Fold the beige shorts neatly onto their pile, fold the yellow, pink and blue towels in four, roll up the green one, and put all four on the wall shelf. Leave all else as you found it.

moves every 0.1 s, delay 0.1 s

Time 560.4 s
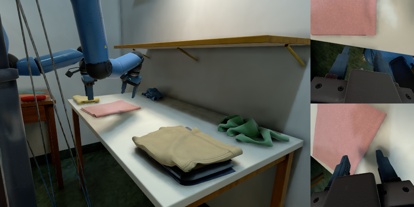C514 R460559539475591532592533478056e446513446 L411558515498599516545516412052e349513460

R479489485497489490500 L468487504500503499500
R479488484497489490505 L465488504501503500503
R478488484497489490500 L463489505501503500500
R477488483498489490500 L461489505500503500503
R476487483498489490500 L459489506500502500500
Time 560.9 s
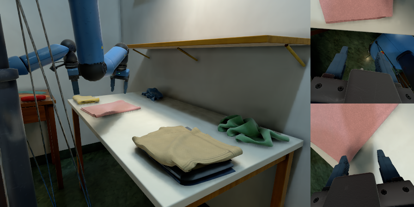C514 R448553530488597523599513497061e442514440 L392551518501599517540515409062e339514454

R476486483497489490505 L457490506500502499504
R475486482497489490500 L454491507500503499500
R475487483497489490500 L456491507500503500500
R485492489498493494500 L473495504
R495498497 L491499502
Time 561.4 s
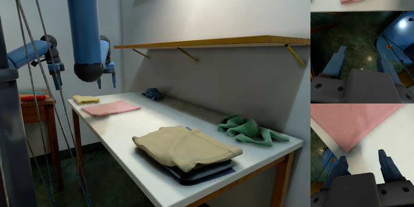C514 R435546521503598518598494517066e441514435 L369546521503599516535514408066e332514446

L500500501501500501500
hold
hold
hold
B502504496
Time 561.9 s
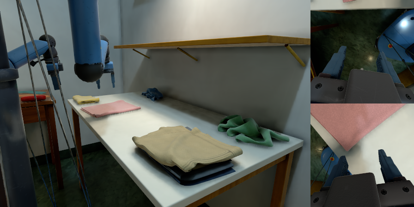C514 R435546521503598517598494518066e441514435 L369546522503598517535515408066e332514445

B505511488
B509520479
B512527471
B515534463
B519540456
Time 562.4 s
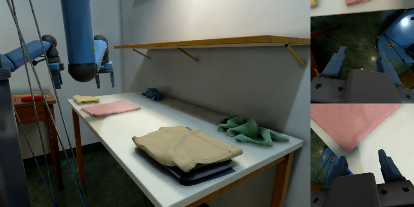C514 R433546522504598517599494511066e434514437 L368546528504598517528515405066e326514453

B522547450
B525551444
R500500501 B527554439
B529558435
B530561433
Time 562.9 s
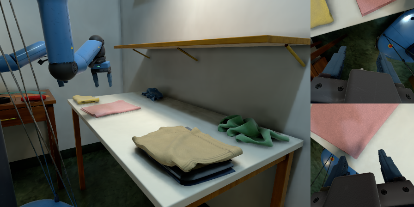C514 R429546529508598516599494490066e414514444 L366546548507598516508515402066e311514481

B531562432
B531562431
B530561431
B530560433
B529557436
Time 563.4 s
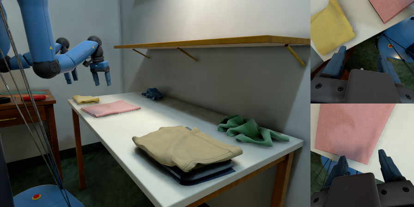C514 R426546538512598513593494464066e390514460 L371546573511598513482515403066e300514522

B527554440
B524550444
B521545450
B518539457
B515532465
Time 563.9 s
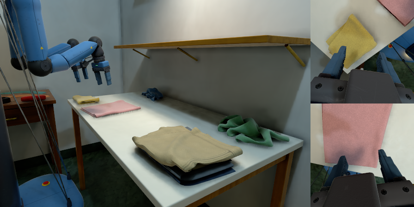C514 R426546545514598511584494447066e373514478 L379546591514598511463515408066e299514559

B511525473
B507517481
B504509489
hold
hold
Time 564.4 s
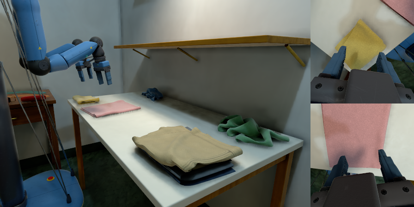C514 R427546549515598509579494439066e368514487 L384546598515599509455515412066e302514574

hold
hold
hold
hold
B505499500
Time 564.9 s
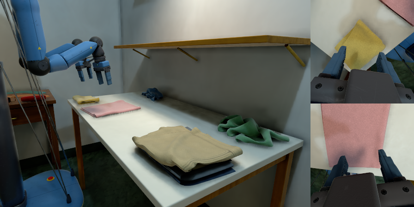C514 R427546548515598510579494439066e368514486 L384546598515598510455515412066e302514573

B513498500
B521497499
B527496499
B531495500
B530496500
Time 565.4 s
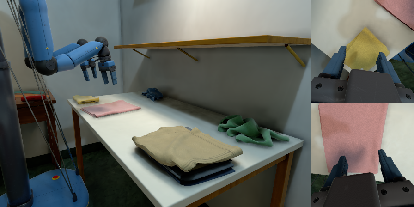C514 R436546552515598510579494439066e375514490 L393546601515598510455515412066e309514577

B524497499
B516498499
hold
hold
hold
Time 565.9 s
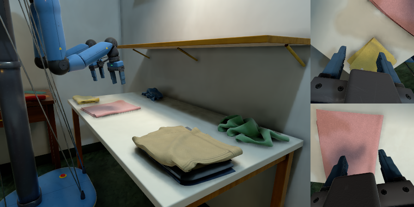C514 R445546556514599509579494439066e385514494 L402546606514599509455515412066e320514582

hold
hold
hold
R502502498499496500500 L503502496500501501500
R500503494499492500500 L504503491500503501500
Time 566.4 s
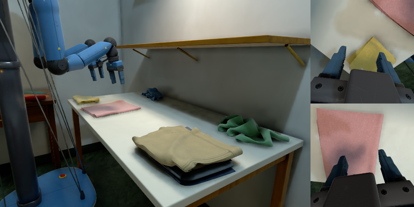C514 R445546556515598509579494439066e385514494 L402546605514599509455515412066e319514581

R500504491499491500500 L505503489500504501500
R501504491499490501500 L505504488499504501500
R502506492498488501500 L506506488499504501500
R502507492498487500500 L508507488499505501500
R502507492498487500500 L508507488499505502500
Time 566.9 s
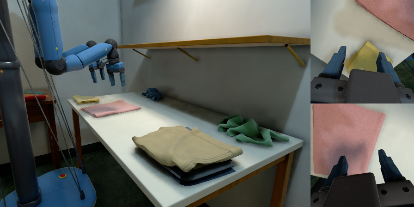C514 R445549551512599509590493457066e384514493 L405549599513599508448513416066e321514582

R502508491498486501500 L507508487500505502500
R502509491498485501500 L507509487500506502500
R502510491497485500500 L507509486499506502500
R502510491497484500500 L507510486499506502500
R502511491498484501500 L508511487499506502500
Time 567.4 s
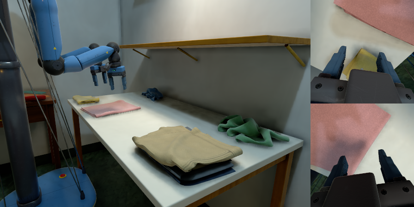C514 R447554546509599508598493484066e383514492 L409554592510599506439510422066e325514583

R502512492498484501500 L508511488499506502500
R502512493497483500500 L507512489499506502500
R501512493497482500500 L506512489499507502500
R501512494497483500500 L505513489499507502500
R501513495497483501500 L505513490499506502500
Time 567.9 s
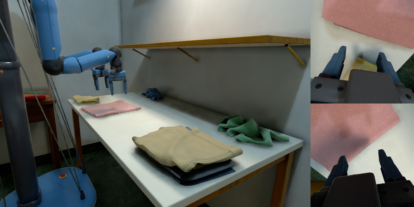C514 R447561542505600505598494517066e382514491 L413561585506600503429506430066e330514583

R501513496498483501500 L505513491499506502500
R500514497498483500500 L504513493499506502500
R500514498497484500500 L503513493500506501500
R500513499498488501500 L503513494500504501500
R500513499499492501500 L504513495499501501500
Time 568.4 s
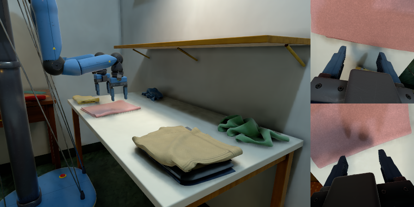C514 R448568541502600501589497546066e382514491 L415568581503600502421503438066e333514583

R499514499500494501500 L504514496
R500514500500495500500 L503514496499500501500
R500513499499495500500 L502513497
R500512499499495501500 L502512497
R500512500500496501500 L502512498
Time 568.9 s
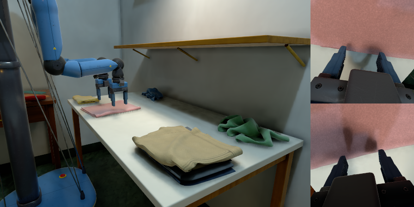C514 R448576540501600500583499556066e383514492 L417576579501600501421501438066e336514582

R500512500500496500500 L502512499499500501500
R500510500500496500500 L502510499
R500508500500497501500 L501508499
R500505500 L500505499
R500502500500499500500
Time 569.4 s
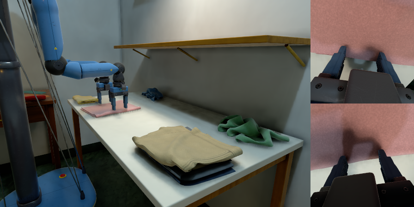C514 R448582540499600500579501561066e384514493 L417581578500600500421500438066e338513582

hold
hold
hold
L500500500
R500501500 L500502500
R500502500 L500504500
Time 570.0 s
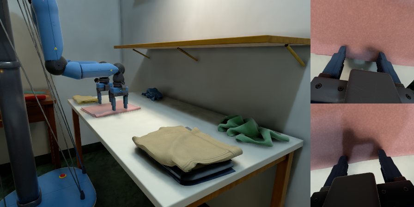C514 R448582540500600500579500562066e384514493 L418582578500600500421500438066e338513582

R500502500 L500504500
R500503500 L500503500
R500503500 L500504500
R500503500 L500504500
R500503500 L500504500
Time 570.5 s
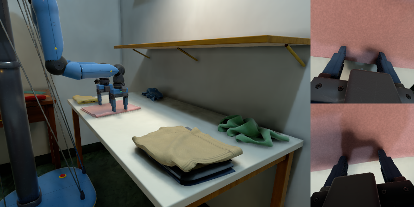C514 R448584540500600500579500562066e384514493 L417584578500600500421500438066e339513582

R500503500 L500503500
R500503500 L500503500
R500503500 L500504500
R500503500 L500504500
R500504500500500500490 L500504500500500500490
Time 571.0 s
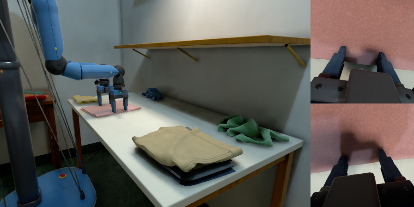C514 R448585540500600500579500562066e385514493 L418585578500600500421500438066e339513582

R500504500499500500490 L500503500500500500490
R500503500499500500490 L500503500500500500490
L500504500
hold
hold
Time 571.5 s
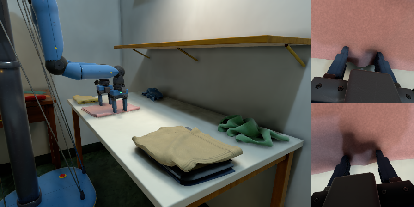C514 R448586540500600500579500562057e385514493 L418586578500600500421500438056e339513582

R499502500500500501493 L499504500500500501493
hold
hold
R500503499500500500504 L499503500
hold
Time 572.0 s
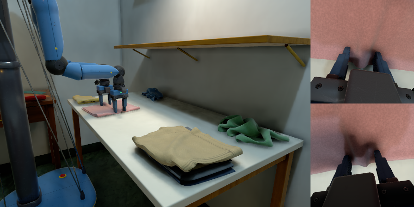C514 R448585540500600500579500562050e385514493 L418586578500600500421500438050e339513582

hold
R500503499500500500492 L500504500500500500492
hold
L499504500
R500503499499500501500
hold
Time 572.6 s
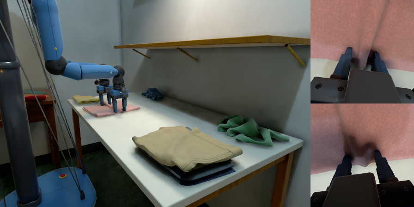C514 R448586540500600501579499562050e384514493 L418586578500600500421500438042e339513582

R500502500
R499502500500500500492 L499504500500500501493
R500503500
R500503499
hold
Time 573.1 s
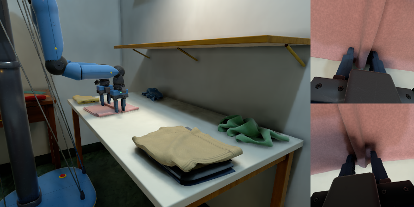C514 R448586540500600500579500562035e385514493 L418586578500600500421500438036e339513582

R500503499499500500493 L499504500500500500492
hold
R499503500500500501490 L499504500500500501491
R499503500500500501490
R500504499500500500493 L499504500500500500492
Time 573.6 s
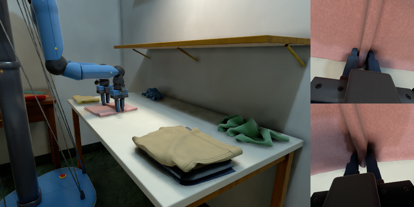C514 R448585540500600500579500562020e385514493 L418586578500600500421500438021e339513582

hold
R500504499499500500493 L499504501499500501493
R500504499
R499503499500500501495 L499504500500500500494
R499503499500500501495 L499503500501500500494
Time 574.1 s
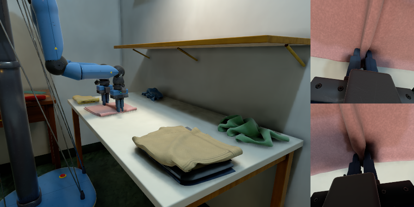C514 R448585540500600500579500562010e385514493 L418586578500600499421500438011e339513582

R500504499499500500495 L499503500500500501494
R500504499499500500495 L499504500500500501494
R499503499500500500495 L499504500500500500495
hold
L499503500
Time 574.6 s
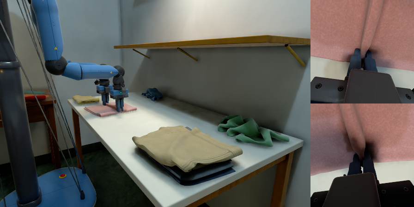C514 R448585540500600501579499562009e385514493 L418586578500600500421500438011e339513582

R499504499499500501500
L499504500
hold
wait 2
R498500496 L498500497
R497496492500500500500 L496496494
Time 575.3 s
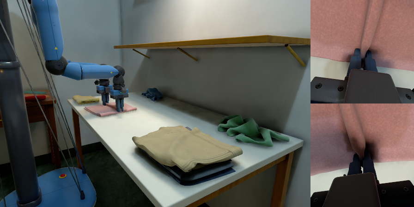C514 R448585540500600500579500562009e385514493 L418586578500600500421500438011e339513582

R496492490 L495492492
R495488490500500499500 L495488491501500500500
R495486490 L495486490
R495484490501500499500 L495484491501500499500
R496482491 L496482493
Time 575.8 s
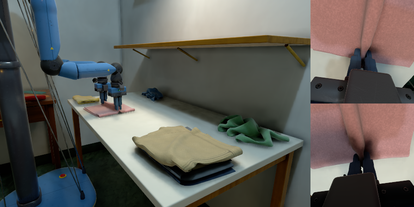C514 R446580536501600500579499562009e380514490 L416580574500600501421501438010e336514582

R497481493501500499500 L497481494
R498480496501500498500 L498480496501500499500
R499479498502500497500 L500479499503500497500
R499477499503501496500 L501477500504501495500
R501476500505502494500 L501476501504501494500
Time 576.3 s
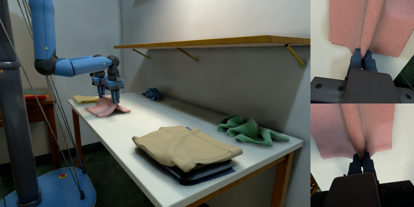C514 R444571533504600503579496562009e375514487 L414571571503600503421504438010e333514582

R501476501505502493500 L501475502505501494500
R501475501505501493500 L502476502505502494500
R501476501505501494500 L503476503505502494500
R501477502504501494500 L503476503504501495500
R501478502504501494500 L502478503504501495500
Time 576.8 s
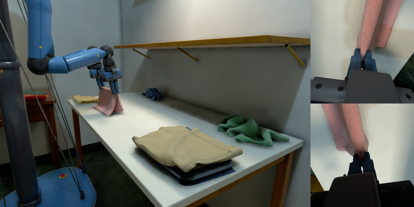C514 R444556533515598512579481558009e369513483 L415556572516598511421519442010e330514582

R500479502504501495500 L502480504504501495500
R500481502504501496500 L502482504503501496500
R500484502503501496500 L502484503503501497500
R500491501 L501490502502500498500
hold
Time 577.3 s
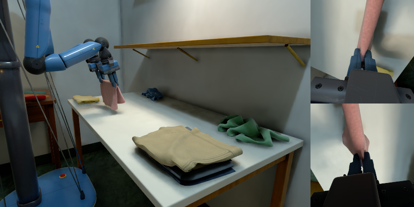C514 R445545534524595517578470555009e367512481 L417545574524596517422529445010e329514582

hold
hold
L500500500
R500499500
hold
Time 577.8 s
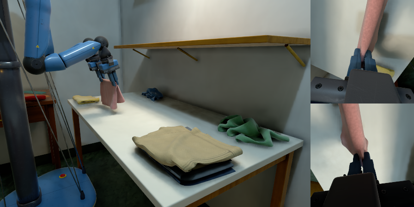C514 R445545534525595517578470555009e367512481 L417545574524595518422530445010e329514582

hold
hold
hold
hold
hold
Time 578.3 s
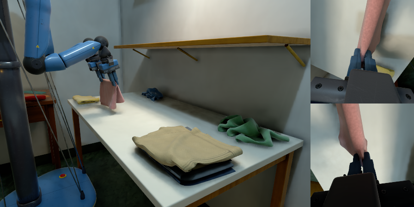C514 R445545534525595517578470555009e367512481 L417545574524595518422530445010e329514582

hold
hold
hold
hold
hold
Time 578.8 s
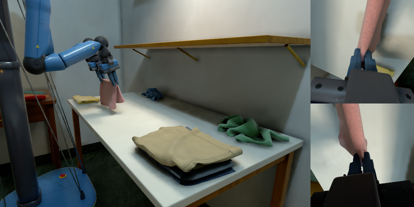C514 R445545534525595517578470555009e367512481 L417545574524595518422530445010e329514582

hold
hold
R502500504501501498500 L502500504501500499500
R504500508 L504500508
R504499511502500498500 L504500511501501498500
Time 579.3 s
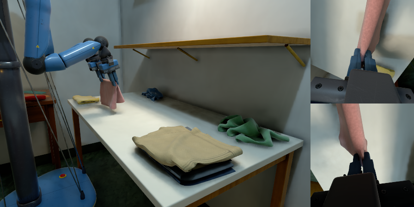C514 R445545534525595518578470555009e367512481 L417545574524595518422530445010e329514582

R504499511502500498500 L505500512502501498500
R504500512502501497500 L505500512502500498500
R505500512502501497500 L505499513502500497500
R505499513502500497500 L505500514502501497500
R505499514502500497500 L506500514502501498500
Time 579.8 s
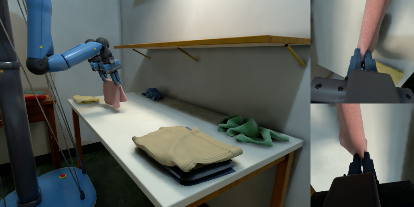C514 R447545541529594520577465553009e370513482 L420545581528594520423535446010e328514582

R505500515502501497500 L506500515502500497500
R506500515502501497500 L506500516502500497500
R505499516502500497500 L506500517502501497500
R505499517503501497500 L506499518502501497500
R505500518503501497500 L506499518502500497500
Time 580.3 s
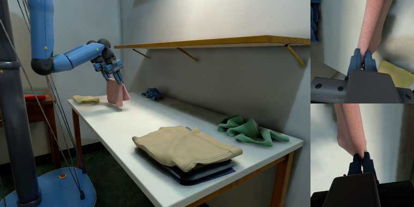C514 R450545549534592522576460552009e374514484 L423545590533592523424540449010e328514583

R505500518503501497500 L506500519502500497500
R505499520503501496500 L506500520502501497500
R505500520502500496500 L506500520502501497500
R505500520502500497500 L505500521503500496500
R505499521503501497500 L505500522503500496500
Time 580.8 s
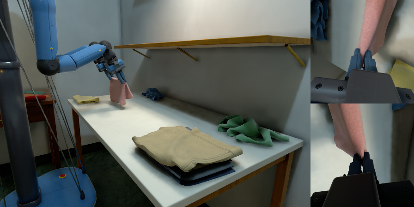C514 R453545559539589525574453549009e379514487 L427545600538589525426546451010e327514583

R505500522503501496500 L505500522503501497500
R505500523503501496500 L505500522502501497500
R505500523503501496500 L506500523502501496500
R505499523503501496500 L506500523503501496500
R504500523503500496500 L505500524503500496500
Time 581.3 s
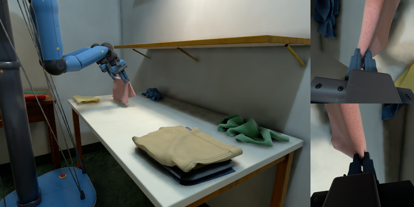C514 R456545572545585528572447545009e384514493 L430545612544585528428553454010e327514583

R504500522502500497500 L504500523502500497500
R502500514501500498500 L502500514
L500500505501500499500
hold
hold
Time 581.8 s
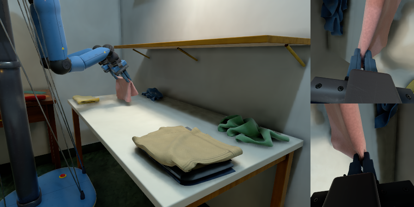C514 R458546581548582530569443544009e387514497 L432546622548582530430557456010e328514584

R500499499 L500499499
hold
R501500503 L501500503
R502500513501500498500 L502500513500500499500
R503500524502500497500 L503501523501500498500
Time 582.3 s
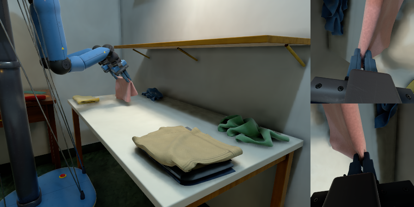C514 R458545581548582530569443544009e387514498 L432546622548582531431557456010e328514584

R504501529502500497500 L504501529502500498500
R504501530502500497500 L504501531502500497500
R503501531502500498500 L503501531502499497500
R503500530502500497500 L503501530502499498500
R503500530502500497500 L502501530502500498500
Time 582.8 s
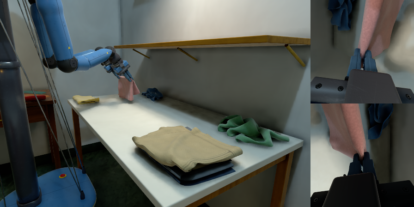C514 R460546596552579532567439542009e392513508 L434547637552579533433561458010e332514586

R503501529503500497500 L502501529502500497500
R502501528 L501501528
R501501526502500497500 L501500527502500498500
R501500525502500497500 L501500525502500497500
R501500523502500497500 L500501523
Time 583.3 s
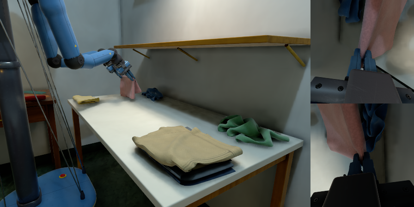C514 R462547612555576535564435540009e396509519 L436547653555576535436565460010e336513590

R500500520502500498500 L500500521502500498500
R499500518502500498500 L500501518502500498500
R499500516502500497500 L499500515502499498500
R499500513 L499500513501500498500
R499500511501500498500 L499500511501500498500
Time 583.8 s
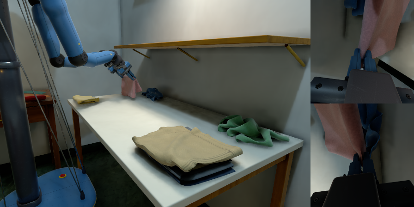C514 R462548623558573536561431538009e397506527 L436548664558573537438568461010e339513593

R499500510 L498500510
R499500508 L498500509
R499499507501500499500 L499500507
R499500506 L499500506
R499500506 L498500506501500499500
